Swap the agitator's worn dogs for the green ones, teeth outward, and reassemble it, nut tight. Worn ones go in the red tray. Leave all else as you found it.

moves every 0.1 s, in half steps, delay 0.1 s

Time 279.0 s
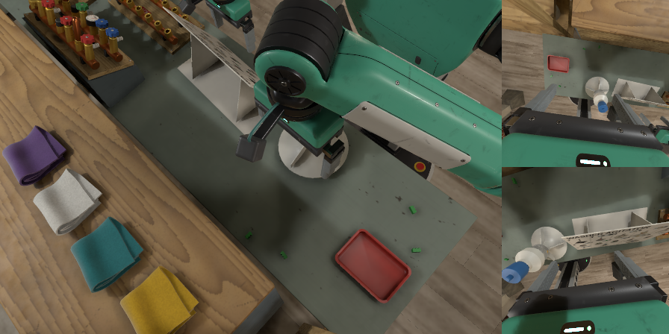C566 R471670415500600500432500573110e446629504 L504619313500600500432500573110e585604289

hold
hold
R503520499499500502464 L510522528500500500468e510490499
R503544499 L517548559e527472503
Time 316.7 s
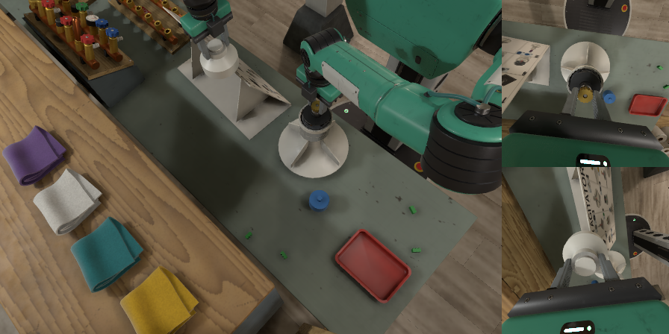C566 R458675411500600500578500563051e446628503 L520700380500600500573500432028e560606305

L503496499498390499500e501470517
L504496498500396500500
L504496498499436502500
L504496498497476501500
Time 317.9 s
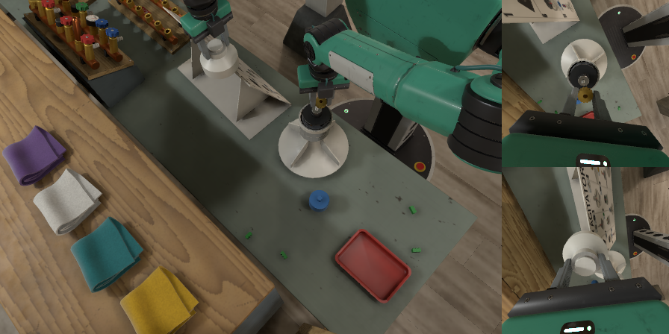C566 R458675411500600500578500563051e446628503 L522692377500600500600500505028e565595307

L551562436500506500500
L561572425500506500500e546538447
L564578423500508500500e552540445
L563578421500508500500e555544448
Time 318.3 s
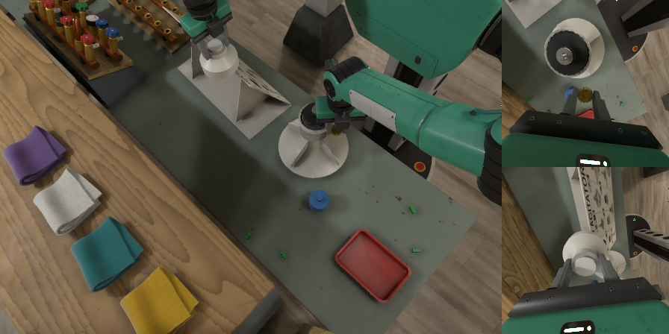C566 R458675411500600500578500563051e446628503 L533706362500600500600500500028e574602296

L563578421500506500500e566560443
L563576421500506500500e592600428
L563578421499506502500e617634426
L564580420499506502500e638640437
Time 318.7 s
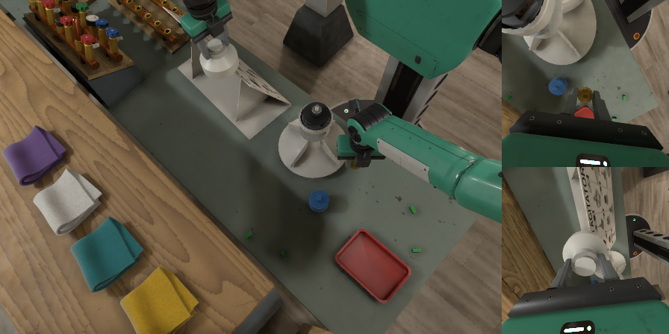C566 R458676411500600500578500563051e446628503 L545723345500600501600500495028e589616283

L564580420499508502500e636620462
Re499498494 L560578422498508499500e631600482
L556574429498506499500e610576495
L545568441499504502500e582550503
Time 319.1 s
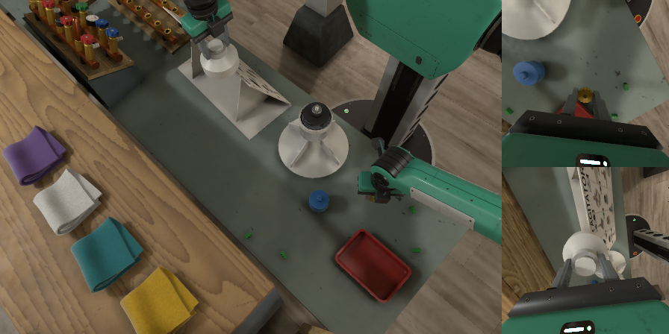C566 R458675411500600500578500563051e446628503 L558741328501600501599499489028e618642273

L528568464499502502500e547548504
L513566484e513552506
L504556498
L502540501
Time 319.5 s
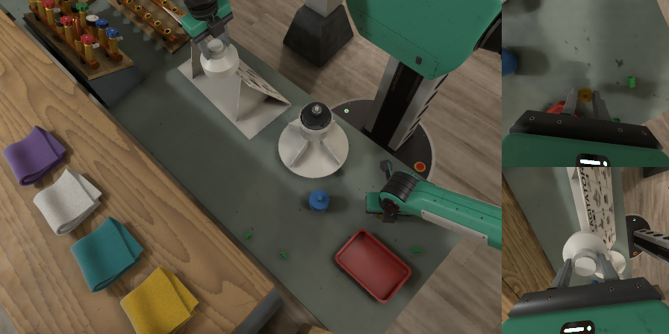C566 R458675411500600500578500563051e446628503 L563756321500600500599500488028e630654274

L502528501
L502518501
L501508503
hold
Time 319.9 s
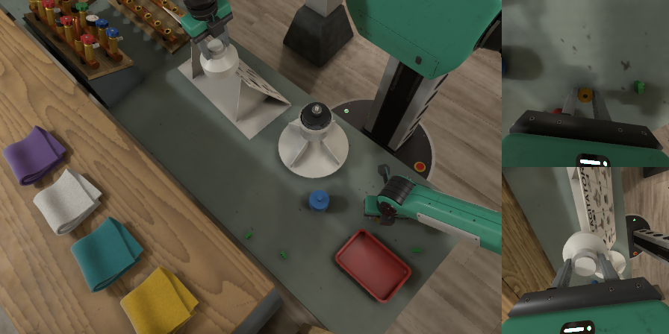C566 R458675411500600500578500563051e446628503 L563762321500600500599500488028e629658275

L500500500
hold
hold
L502498501
L502496501500500500518
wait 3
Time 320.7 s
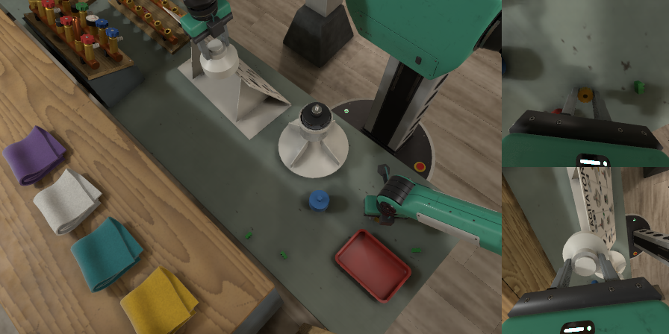C566 R458675411500600500578500563051e446628503 L563761321500600500599500488028e628658275

hold
hold
hold
hold
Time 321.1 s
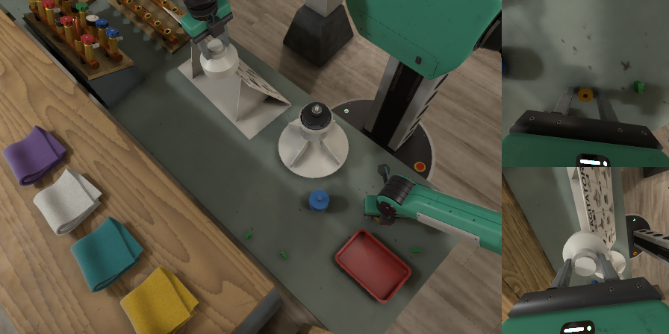C566 R458675411500600500578500563051e446628503 L563761321500600500599500488046e628658275

L502494501
L502470501
L498444503
L488428518500504500500e488466497
L475420539500508500500e463464495
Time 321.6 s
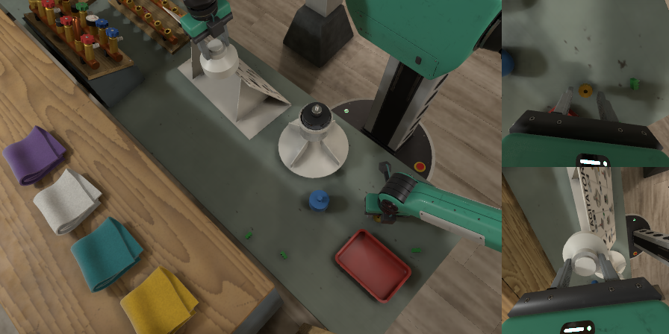C566 R458675410500600500578500563051e446628503 L563755321500600500599500488046e630655274

L460414555500512500500e437468498
L452412567500514500500e419468500
L448410573500514500500e405462503
L448410573500514500500
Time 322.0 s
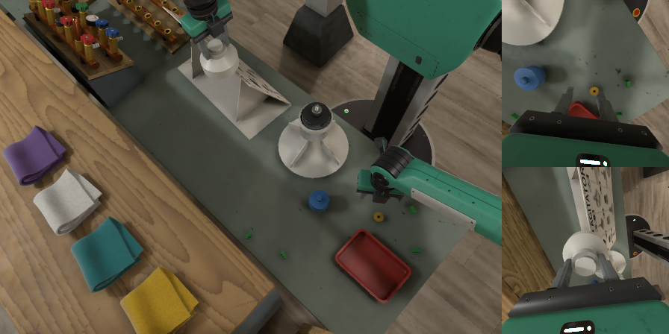C566 R458675411500600500578500563051e446628503 L555737332500600500598500480046e619648273

L449408572500516500500
L449410572501516498500
L448410573501514498500e401450529
L448410573500514500500e403444535
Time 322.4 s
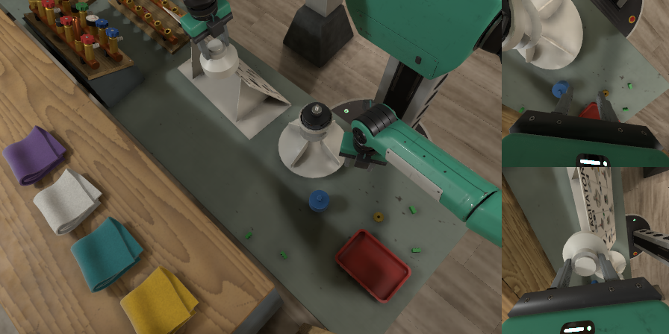C566 R458675411500600501578500563051e446628503 L544718348500600500595500469046e598639276

L449412572500514500500e414442537
L449416572502514501500
L446434577502514501500
L444456576500514500500
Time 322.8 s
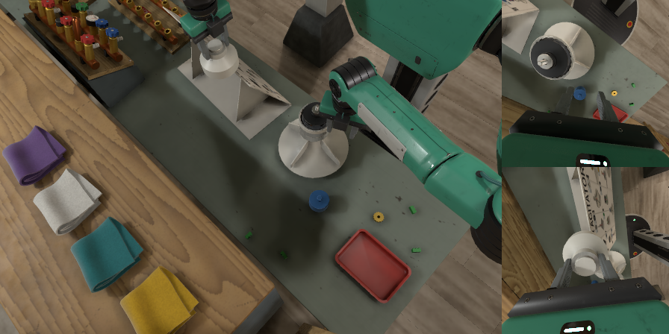C566 R458676411500600500578500563051e446628503 L532699364500600500591500460046e579626285

L452478567500512500500
L464494553502508501500
L479510532
L491520513
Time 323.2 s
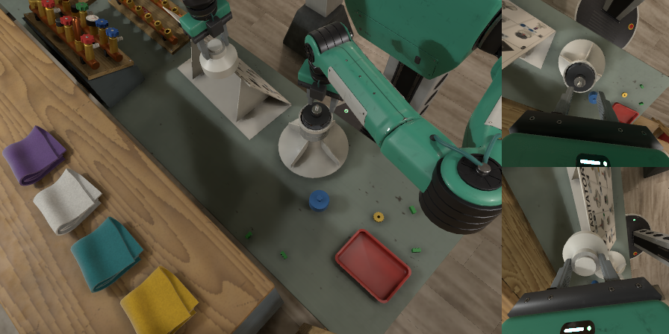C566 R458676411500600500578500563051e446628503 L522693379501600500588499452046e562624296

L501514503
hold
L503500499
hold
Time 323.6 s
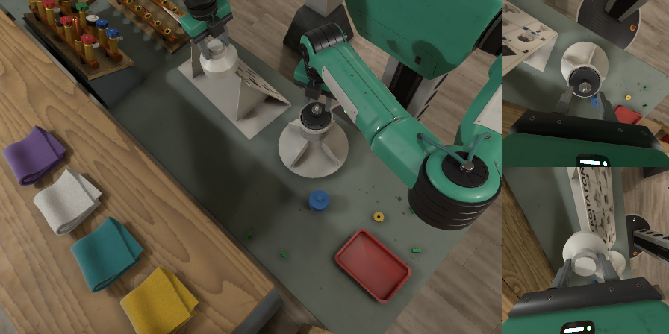C566 R458675411500600500578500563051e446628503 L520696380501600500588500452046e560625297

hold
hold
L503522502
L503544502
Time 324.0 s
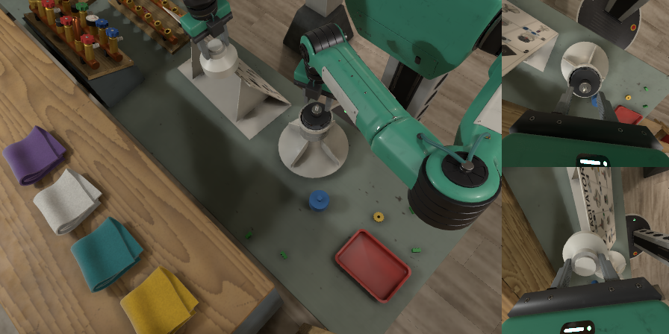C566 R458675411500600500578500563051e446628503 L520697380500600500588500452046e560626297

L502548501
L503536499
L503518499
L504506500499502502460
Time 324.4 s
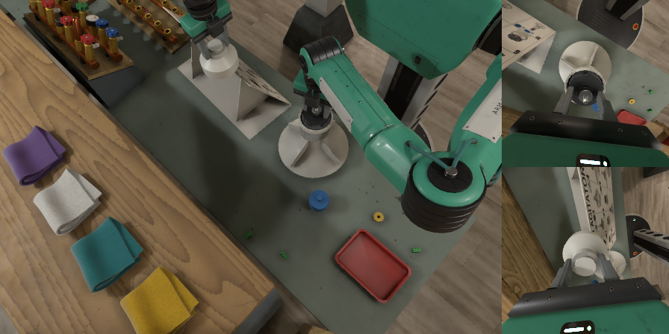C566 R458675411500600500578500563051e446628503 L520706380501600501588500452046e559631298

L503500499499502502460
L503498499500500500460
L503498499500500500472
L502496501500500500500
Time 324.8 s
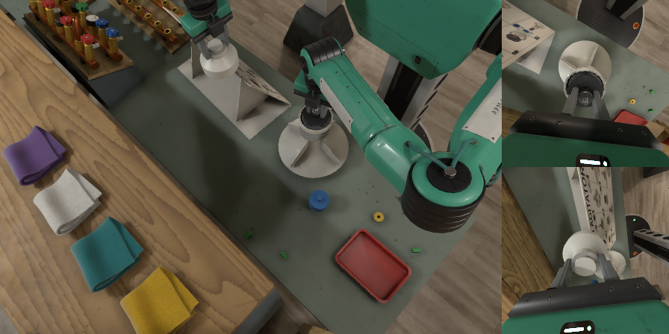C566 R458675411500600500578500563051e446628503 L520706380500600500587500451027e558632298

L502488501
L503480499
L504474500
L504474500
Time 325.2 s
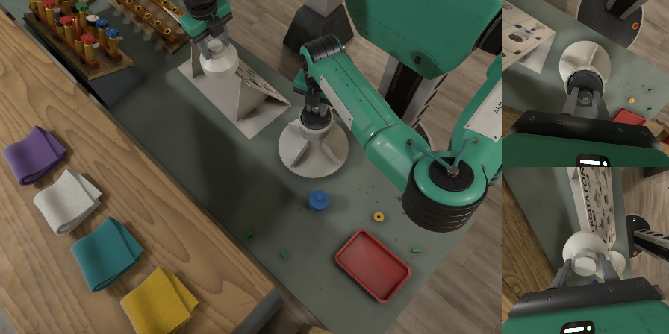C566 R458675411500600500578500563051e446628503 L520704380500600500587500451027e559630298

L503476499e503478502
L503474499e504480500
L503458499
L504446498
